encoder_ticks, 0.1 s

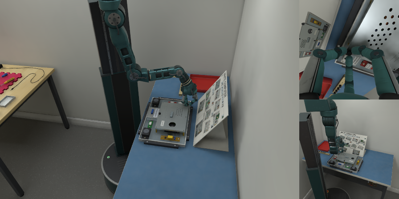R joints -78 5 88 -17 -57 -153, 186 377 70, 0 -1 -100, -56 -83 1, 15, tips 0 -15 150, 13 8 150, -14 8 151. Torso joints 825. Base. Camera 1258 -176 1043, -76 21 -62, 30 95 -5
1157,2106,3049,1852,1399,308,15,0,-15,150,13,8,150,-14,8,151,825,0,0,2048

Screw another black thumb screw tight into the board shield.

1174,2096,3061,1917,1424,206,14,0,-16,152,13,7,152,-13,8,152,825,0,0,2048
